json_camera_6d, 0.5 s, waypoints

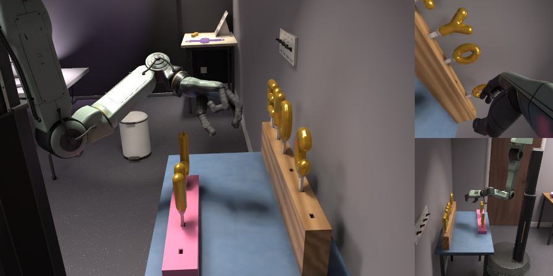R 44 -34 1055, 30 92 -24, 93 -34 -15, 48, tips 20 23 148, 31 90 150, 8 90 150, -13 48 80. Base. Camera 670, -4 -92 -39
{"arm": {"position": [0.044, -0.034, 1.055], "rotation": [0.224, 0.179, 0.958, 0.926, -0.344, -0.152], "gripper": 0.048, "thumb": [0.020, 0.023, 0.148], "index": [0.031, 0.090, 0.150], "middle": [0.008, 0.090, 0.150], "ring": [-0.013, 0.048, 0.080]}, "base": [0.000, 0.000, 0.000]}

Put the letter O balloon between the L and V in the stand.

{"arm": {"position": [0.197, -0.129, 1.152], "rotation": [0.208, -0.218, 0.954, 0.623, -0.722, -0.301], "gripper": 0.048, "thumb": [0.019, 0.022, 0.148], "index": [0.031, 0.090, 0.150], "middle": [0.008, 0.091, 0.150], "ring": [-0.013, 0.048, 0.080]}, "base": [0.000, 0.000, 0.000]}
